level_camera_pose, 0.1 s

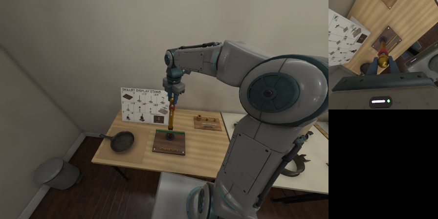R 45 394 455, 0 100 0, 65 0 -76, 29. Base. Camera 791, 0 71 70, 100 0 0
R511598364500600500565500424029 B500500500

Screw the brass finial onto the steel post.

R511600364500600501565500424000
